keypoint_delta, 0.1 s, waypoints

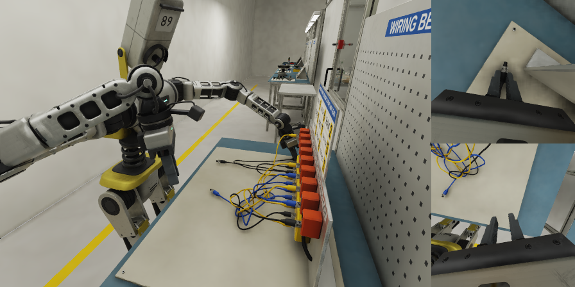R -92 268 464, 19 98 2, 13 -1 -99, 24. L 397 512 1069, 43 90 2, 5 0 -100, 13. Base. Camera 530, 0 38 92, 100 0 0

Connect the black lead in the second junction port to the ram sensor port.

R501500500501499501501500501 L496485501499501514501501487 B501500500
